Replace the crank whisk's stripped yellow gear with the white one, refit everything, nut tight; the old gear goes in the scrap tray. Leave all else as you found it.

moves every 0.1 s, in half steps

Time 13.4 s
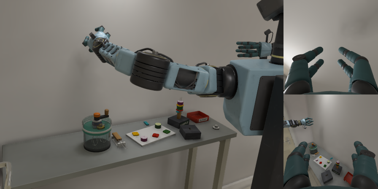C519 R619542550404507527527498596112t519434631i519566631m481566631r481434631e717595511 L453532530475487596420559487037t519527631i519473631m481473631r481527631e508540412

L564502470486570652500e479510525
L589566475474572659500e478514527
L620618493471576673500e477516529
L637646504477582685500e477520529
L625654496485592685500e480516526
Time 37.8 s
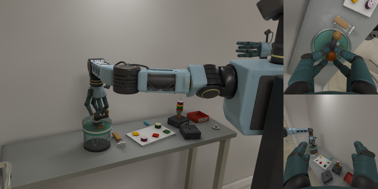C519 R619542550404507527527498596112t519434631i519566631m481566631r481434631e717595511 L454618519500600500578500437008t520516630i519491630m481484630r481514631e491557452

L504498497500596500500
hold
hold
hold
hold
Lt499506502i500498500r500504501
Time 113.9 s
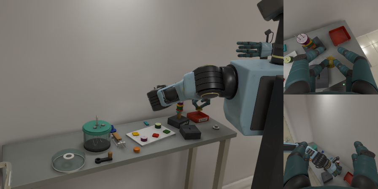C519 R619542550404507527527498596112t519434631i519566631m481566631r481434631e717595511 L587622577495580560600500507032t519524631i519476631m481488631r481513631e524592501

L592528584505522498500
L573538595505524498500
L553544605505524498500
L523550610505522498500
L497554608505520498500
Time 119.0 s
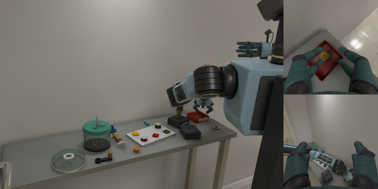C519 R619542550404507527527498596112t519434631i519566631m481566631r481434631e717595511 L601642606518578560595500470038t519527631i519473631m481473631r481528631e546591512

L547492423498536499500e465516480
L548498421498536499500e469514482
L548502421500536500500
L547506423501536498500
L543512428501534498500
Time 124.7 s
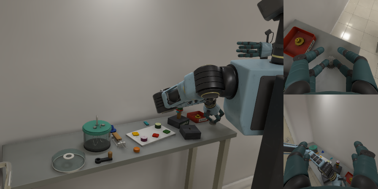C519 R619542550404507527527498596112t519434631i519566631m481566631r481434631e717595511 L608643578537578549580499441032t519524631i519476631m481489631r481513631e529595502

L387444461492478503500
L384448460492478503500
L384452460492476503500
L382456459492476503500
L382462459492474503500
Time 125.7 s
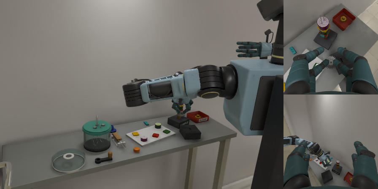C519 R619542550404507527527498596112t519434631i519566631m481566631r481434631e717595511 L557625561516584551596497474032t519524631i519476631m481489631r481513631e498578475

L378478454496470504500
L378480454496470504500
L378482454498468504500
L378486452498468504500
L378486452500468504500
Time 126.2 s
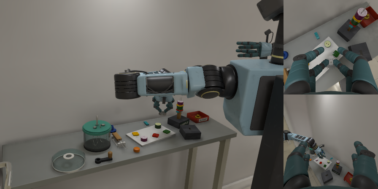C519 R619542550404507527527498596112t519434631i519566631m481566631r481434631e717595511 L531621551503586552600499496032t519524631i519476631m481489631r481513631e492564457

L379488451500468504500
L381488452501468503500
L382492450503468504500
L381492447503468504500
L382492445504468504500
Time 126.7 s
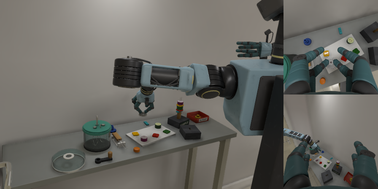C519 R619542550404507527527498596112t519434631i519566631m481566631r481434631e717595511 L507619542490585552599501517032t519524631i519476631m481489631r481513631e493549442

L383492444504468504500
L386494443507468504500e520462452
L384494442507466504500
L385492440509466504500
L388494437509466504500
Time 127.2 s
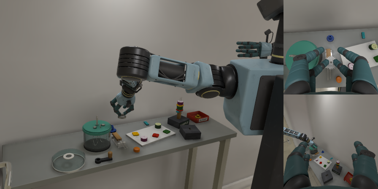C519 R619542550404507527527498596112t519434631i519566631m481566631r481434631e717595511 L479618528474582551590502543032t519524631i519476631m481489631r481513631e497540431

L395492438509470504500
L406494442510472503500
L422498450507478504500
L442504460507482504500
L465512476
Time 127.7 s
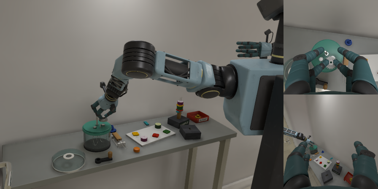C519 R619542550404507527527498596112t519434631i519566631m481566631r481434631e717595511 L460618518464578550581500558032t519524631i519476631m481489631r481513631e501536426

L486516488
L499514497500498500500
hold
L504500497
hold
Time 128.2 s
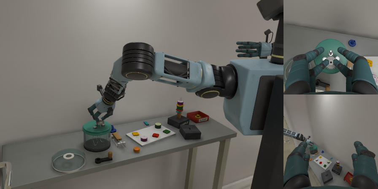C519 R619542550404507527527498596112t519434631i519566631m481566631r481434631e717595511 L457620515461577550579500561032t519524631i519476631m481489631r481513631e500537426

hold
hold
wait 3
L504498500
hold
hold
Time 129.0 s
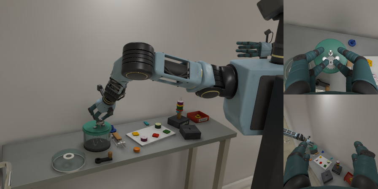C519 R619542550404507527527498596112t519434631i519566631m481566631r481434631e717595511 L457620515461577550579500561032t519524631i519476631m481489631r481513631e500537426

hold
hold
L504498497502500501500
L505498498
L505502498
L504506497
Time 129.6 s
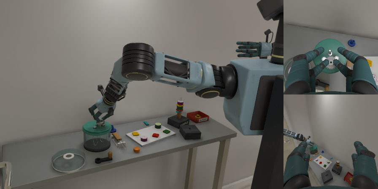C519 R619542550404507527527498596112t519434631i519566631m481566631r481434631e717595511 L458621516461577550579500561032t519524631i519476631m481489631r481513631e500537426

L504510497
L503512499
L503512499
L503512499
L503510499
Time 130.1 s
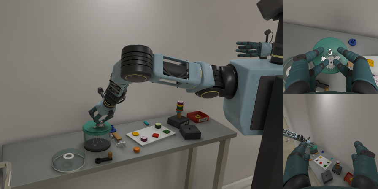C519 R619542550404507527527498596112t519434631i519566631m481566631r481434631e717595511 L458624516461577550579500561032t519524631i519476631m481489631r481513631e499539427

L503510499
L503510499
L504512497
L504512497
L504510497
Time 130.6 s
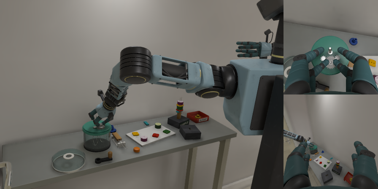C519 R619542550404507527527498596112t519434631i519566631m481566631r481434631e717595511 L458626515461577550579500561032t519524631i519476631m481488631r481513631e499540427

L504506500
L504498497
hold
Lm500508497
L503498499
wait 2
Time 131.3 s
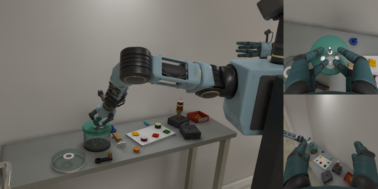C519 R619542550404507527527498596112t519434631i519566631m481566631r481434631e717595511 L458626516461577550579500561032t519524631i519476631m481487631r481512631e499541428

Lm500507497r500492497
Lm500503499r500497499
Lt500501500m500499500r500501500
Lt500503500i500497500m500497500r500503500
Lt500505500i500495500m500496500r500505500
Lt500503500m500486500r500514500
Lt500500501i500499500m500484499r500512500
Lt500499500
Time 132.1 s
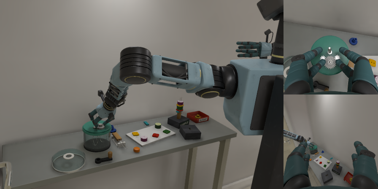C519 R619542550404507527527498596112t519434631i519566631m481566631r481434631e717595511 L458626516461577550579500561040t519528631i519472631m481476631r481523631e499541428

Lm500496500
L503496499t500501500i500500501r500502500
L503484499t500501500r500502500
L503470499i500499500
L504444509r500501500
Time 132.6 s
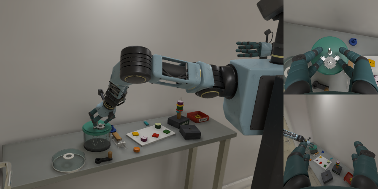C519 R619542550404507527527498596112t519434631i519566631m481566631r481434631e717595511 L458624516461577550579500561039t519528631i519472631m481472631r481528631e499540427

L509424522500502500500
L513420554500504500500
L519434583500508500500
L524464608500510500500
L524494617500510500500
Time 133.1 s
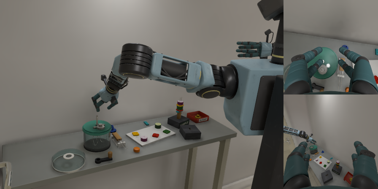C519 R619542550404507527527498596112t519434631i519566631m481566631r481434631e717595511 L460611528463577551581500558040t519528631i519472631m481472631r481528631e497539431

L525524615502510501500
L526548609502510501500
L523570597502508501500
L520588584502508501500
L516602566
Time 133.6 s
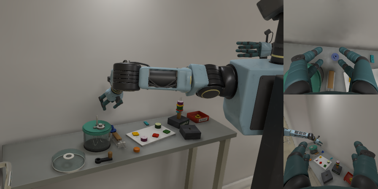C519 R619542550404507527527498596112t519434631i519566631m481566631r481434631e717595511 L465622552467578554585500553040t519528631i519472631m481472631r481528631e491556449

L515608550501504503500
L510600530501502503500
L507586517
L504562506502502501500
L504542502
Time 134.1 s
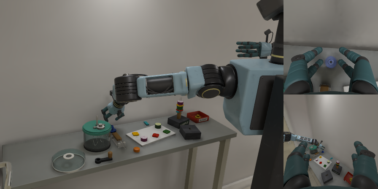C519 R619542550404507527527498596112t519434631i519566631m481566631r481434631e717595511 L466642559468577554586500551040t519528631i519472631m481472631r481528631e493569459

L503522499
hold
hold
L502498496
hold
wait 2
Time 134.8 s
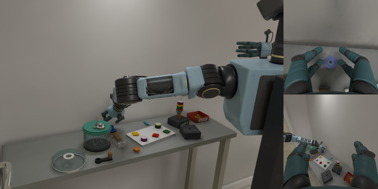C519 R619542550404507527527498596112t519434631i519566631m481566631r481434631e717595511 L466645559468577555586500551040t519528631i519472631m481472631r481528631e493570460

L501504498
L501514498
L501526498
L503534499
L503532499
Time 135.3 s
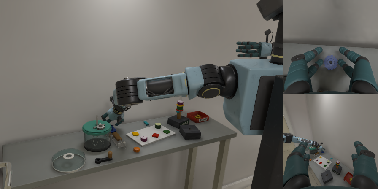C519 R619542550404507527527498596112t519434631i519566631m481566631r481434631e717595511 L466650559468577555586500551040t519528631i519472631m481472631r481528631e493572461

L501522498
L502512496
hold
hold
hold
Lm500509500r500492500
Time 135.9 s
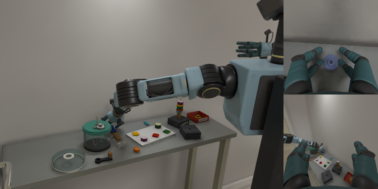C519 R619542550404507527527498596112t519434631i519566631m481566631r481434631e717595511 L466652559468577555586500551040t519528631i519472631m481472631r481528631e494574462

Lm500510500r500490500
Lm500511499r500490499
Lm500511499r500489499
Lm500511498r500489498
Lm500511498r500489498
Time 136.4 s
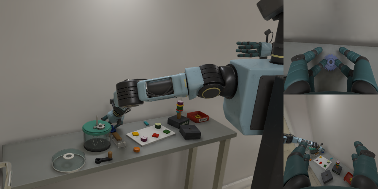C519 R619542550404507527527498596112t519434631i519566631m481566631r481434631e717595511 L466652559468577555586500551040t519528631i519472631m481483631r481517631e494574462

Lm500511497r500488497
Lm500511497
hold
hold
L501484498
L501468498
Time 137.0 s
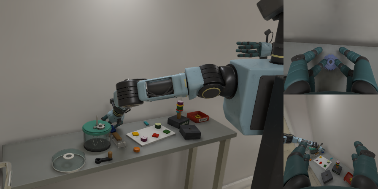C519 R619542550404507527527498596112t519434631i519566631m481566631r481434631e717595511 L466651559468577555586500551040t519528631i519472631m481484632r481517632e494574461

L501436494
L498410486499502502500
L494388472499504502500
L488382458500508500500
L480384441500510500500
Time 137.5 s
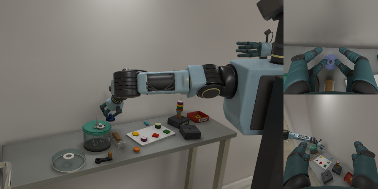C519 R619542550404507527527498596112t519434631i519566631m481566631r481434631e717595511 L465631554469577556588501548040t519528631i519472631m481484632r481517632e492563454

L476390428500514500500
L472402412498516499500e513414417
L469412402498518499500e522416417
L466430394501518498500e530428414
L464444393501518498500
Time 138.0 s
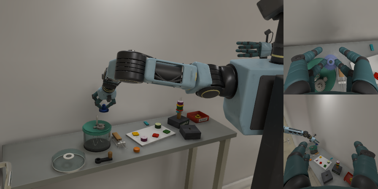C519 R619542550404507527527498596112t519434631i519566631m481566631r481434631e717595511 L458612535476577559593501537040t519528631i519472631m481484632r481517632e495544437

L466466402500516500500
L471484419500514500500
L480502445500510500500
L490512470
L497510487
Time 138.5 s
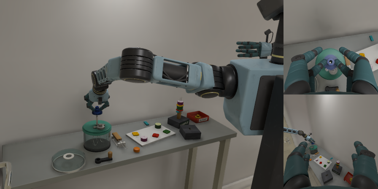C519 R619542550404507527527498596112t519434631i519566631m481566631r481434631e717595511 L454611522481577561595500530040t519528631i519472631m481484632r481517632e499540426

hold
hold
hold
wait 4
L502500496500502500500
L503502495
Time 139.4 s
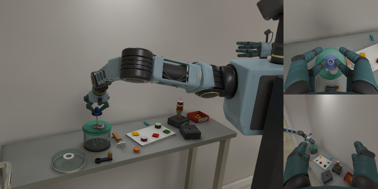C519 R619542550404507527527498596112t519434631i519566631m481566631r481434631e717595511 L453611522481577561596500530040t519528631i519472631m481484632r481517632e499540426

L502506496
L504510497
L503512499
L503512499
L503510499
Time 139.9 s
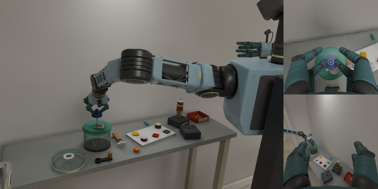C519 R619542550404507527527498596112t519434631i519566631m481566631r481434631e717595511 L453614521481577561596500529040t519528631i519472631m481484632r481517632e499541427

L504510497
L504512497
L502512496
L502512496
L501512498
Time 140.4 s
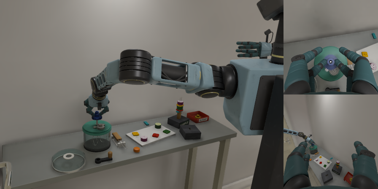C519 R619542550404507527527498596112t519434631i519566631m481566631r481434631e717595511 L453617521481577561596500529040t519528631i519472631m481484632r481517632e498542427

L503512499
L503512499
L504512497
L502512496
L502512496
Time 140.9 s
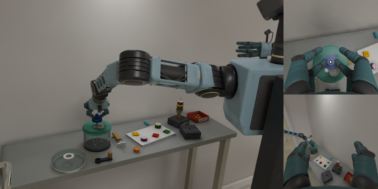C519 R619542550404507527527498596112t519434631i519566631m481566631r481434631e717595511 L454620521481577561596500529040t519528631i519472631m481484632r481517632e498543428

L501510498
L503510499
L503510499
L504512497
L504512497
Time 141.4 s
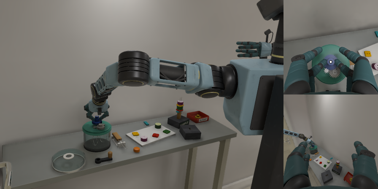C519 R619542550404507527527498596112t519434631i519566631m481566631r481434631e717595511 L453622521481577561596500529040t519528631i519472631m481484632r481517632e497543429

L504512497
L503510499
hold
L501498498
hold
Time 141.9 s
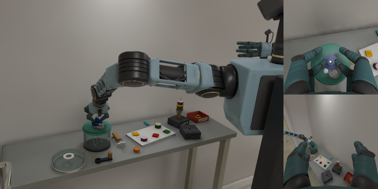C519 R619542550404507527527498596112t519434631i519566631m481566631r481434631e717595511 L454624521481577561596500529040t519528631i519472631m481483632r481516632e497544430

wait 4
Lm500508497r500492497
Lm500503499r500497499
Lt500501500i500499500m500499500r500501500
Lt500504500i500496500m500497500r500503500
Lt500506500i500494500m500495500r500505500
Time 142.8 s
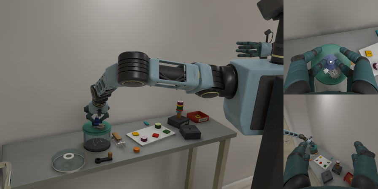C519 R619542550404507527527498596112t519434631i519566631m481566631r481434631e717595511 L454624521481577561596500529044t519530631i519470631m481481632r481519632e497544430

Lt500504500i500495500m500484499r500516499
Lt500499500i500500501m500487499r500513499
Lt500498500i500502500m500491499r500509499
Li500502500m500498499
L503494499t500506500i500495500m500494500r500506500
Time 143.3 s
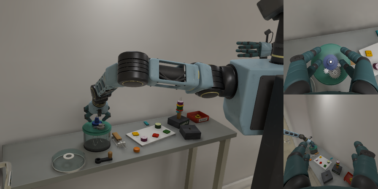C519 R619542550404507527527498596112t519434631i519566631m481566631r481434631e717595511 L453624521481577561596500529046t519531631i519469631m481469631r481532631e497544430

L503484499t500518500i500482500m500482500r500518500
L502470496t500529500i500471500m500471500r500529500
L501458494501498498500t500535496i500464496m500464496r500536496
L499452488498494495500t500537487i500461487m500461487r500539487
L490458475494484486500t500533483i500462481m500462481r500537481
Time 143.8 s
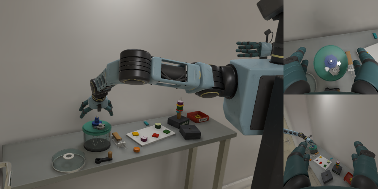C519 R619542550404507527527498596112t519434631i519566631m481566631r481434631e717595511 L453618521481577560595499530112t519572628i519432629m481431629r481569629e498542428

L481472462488474474500t500523485i500474484m500474484
L474484449485464468500
L471494445483460467500
L471500443480456468500
L471504443481456470500
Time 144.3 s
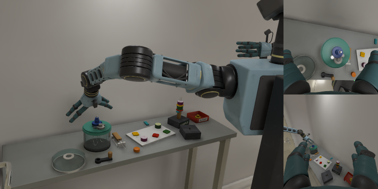C519 R619542550404507527527498596112t519434631i519566631m481566631r481434631e717595511 L447615509486588546581483557112t519594613i519406613m481406613r481593614e499539427

L471506443480454472500
L471510443479454474500
L471514443479454476500
L471516443478454478500
L471518443477452479500
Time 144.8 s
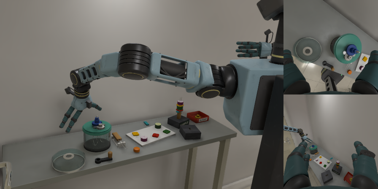C519 R619542550404507527527498596112t519434631i519566631m481566631r481434631e717595511 L441618497491596528553480583112t519594613i519406613m481406613r481593614e498538431

L472524444477452479500
L472530444478450482500
L472536444476452486500
L471546443475452487500
L474558445476452490500
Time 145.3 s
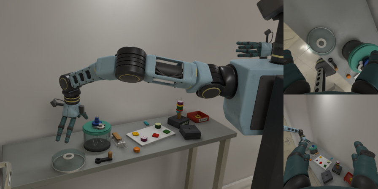C519 R619542550404507527527498596112t519434631i519566631m481566631r481434631e717595511 L435626484498600509517491598112t519594613i519406613m481406613r481593614e495542437

L478574455479460492500
L484584465484470496500
L492586480
L498578490
L502560496499498502500
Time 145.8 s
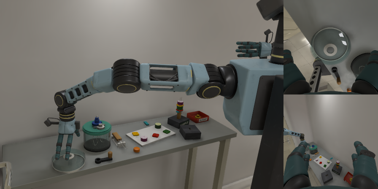C519 R619542550404507527527498596112t519434631i519566631m481566631r481434631e717595511 L432644479500600500500500600112t519594613i519406613m481406613r481593614e492553445

L502540496
L503522499
hold
hold
hold
hold
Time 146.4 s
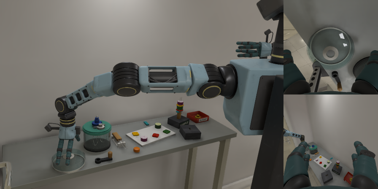C519 R619542550404507527527498596112t519434631i519566631m481566631r481434631e717595511 L432648479500600500499500600112t519594613i519406613m481406613r481593614e492556447

L498504499
L496512498
L496524500
L496532498
L499532497
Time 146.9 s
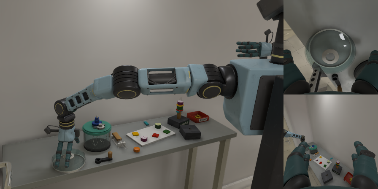C519 R619542550404507527527498596112t519434631i519566631m481566631r481434631e717595511 L431652479500600500499500600112t519594613i519406613m481406613r481593614e492560449

L501524498
L504512497500502500500
hold
hold
hold
Lt500494504i500506504m500505504r500494504
